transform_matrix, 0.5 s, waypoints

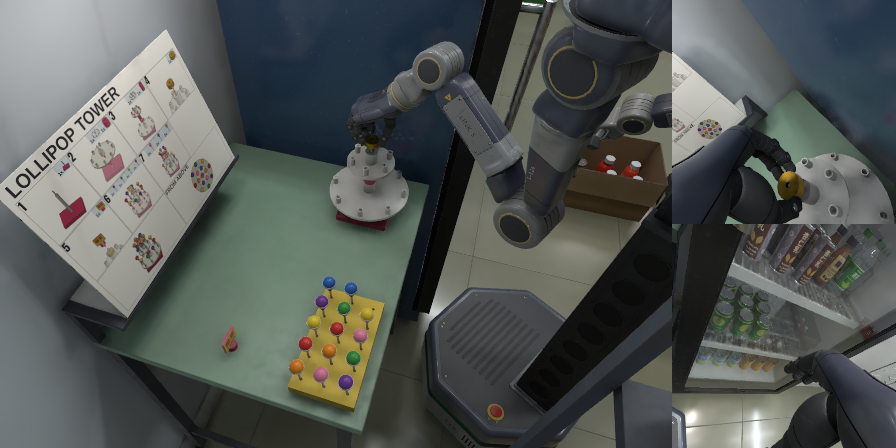R 201 -199 810, 0 0 -100, 100 0 0, 96, tips 15 -12 123, 21 106 124, 4 106 125, -13 107 122, -28 104 102. L 420 253 1007, 0 0 -100, -90 -43 0, 23, tips 15 -25 125, 25 -64 125, 6 -64 125, -10 -43 56, -22 -42 51. Base. Camera -102 799 1652, 48 -41 -78, -66 -75 -1
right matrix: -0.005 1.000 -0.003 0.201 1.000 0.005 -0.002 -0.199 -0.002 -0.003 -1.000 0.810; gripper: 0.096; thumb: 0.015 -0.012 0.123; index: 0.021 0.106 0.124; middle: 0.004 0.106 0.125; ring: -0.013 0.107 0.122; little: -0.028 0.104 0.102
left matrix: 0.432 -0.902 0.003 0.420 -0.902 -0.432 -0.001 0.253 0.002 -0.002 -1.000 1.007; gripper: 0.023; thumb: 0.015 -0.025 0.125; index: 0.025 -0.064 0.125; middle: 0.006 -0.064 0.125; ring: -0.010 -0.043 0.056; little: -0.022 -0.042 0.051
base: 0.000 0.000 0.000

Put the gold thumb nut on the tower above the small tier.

right matrix: -0.005 1.000 -0.003 0.201 1.000 0.005 -0.003 -0.199 -0.003 -0.003 -1.000 0.811
left matrix: 0.433 -0.901 0.003 0.420 -0.901 -0.433 0.000 0.253 0.002 -0.003 -1.000 0.995; gripper: 0.008; thumb: 0.016 -0.045 0.120; index: 0.023 -0.054 0.123; middle: 0.006 -0.056 0.122; little: -0.021 -0.041 0.052
